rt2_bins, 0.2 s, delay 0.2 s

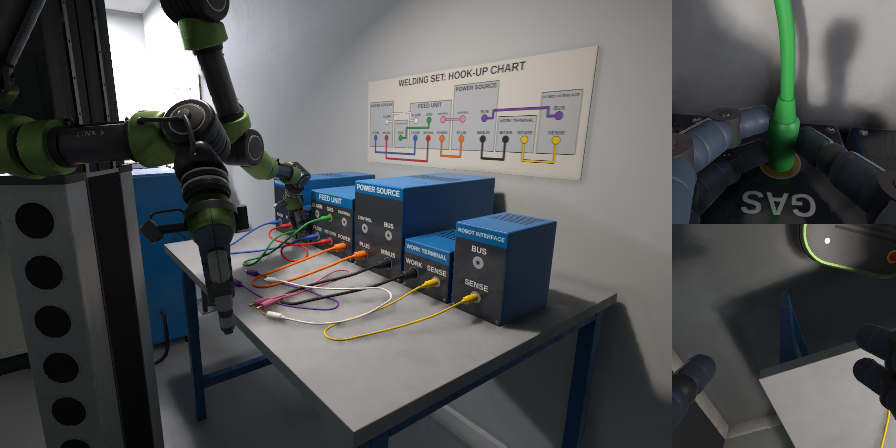R 228 -290 1002, 6 2 -100, -30 95 0, 84, tips 0 -51 145, 12 50 147, -12 50 147. L 271 726 858, 14 9 -99, -53 85 0, 11, tips 0 14 144, 12 -15 146, -12 -15 146. Base. Camera 362 -800 1230, 4 97 -22, 100 -4 0

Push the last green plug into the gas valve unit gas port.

0 128 128 128 128 128 128 84 128 128 128 128 128 128 128 128 128 125 126 128 128 128 128 255 128 128 128 128 128 128 128 128 128 128 128 128
